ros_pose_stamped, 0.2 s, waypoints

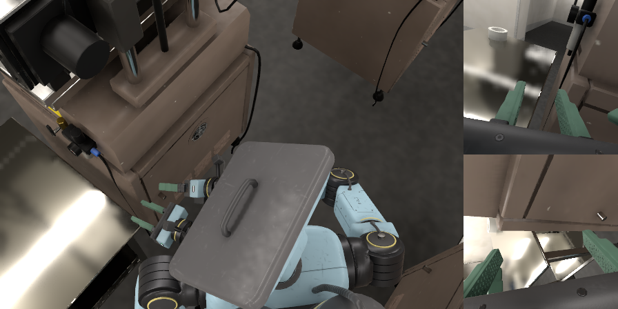R 343 207 680, 33 79 -52, 24 -60 -76, 110. L 265 311 713, 54 82 -19, 83 -55 1, 42. Camera -146 138 1995, 40 -7 -91, -12 -99 3
right_pose: {position: {x: 0.3428, y: 0.2075, z: 0.6797}, orientation: {x: -0.870, y: -0.033, z: -0.207, w: 0.445}}
right_gripper: {position: 0.1098}
left_pose: {position: {x: 0.2647, y: 0.3112, z: 0.7125}, orientation: {x: -0.679, y: -0.368, z: -0.561, w: 0.298}}
left_gripper: {position: 0.0419}

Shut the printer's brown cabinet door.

finished: true
